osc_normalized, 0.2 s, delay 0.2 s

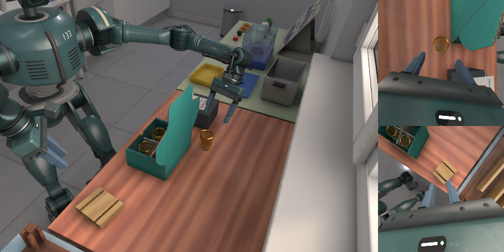R 513 -192 223, 16 40 -90, 90 -43 -3, 28. L 572 331 117, 4 -52 -86, -100 -10 1, 74. Base. Camera 1046 -348 733, -51 58 -63, 72 69 5

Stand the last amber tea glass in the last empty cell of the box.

[0.000, 0.000, 0.000, 0.000, 0.000, 0.000, 0.50, 0.021, -0.035, -0.018, -0.019, 0.002, -0.034, -0.35, 0.000, 0.000, 0.000]
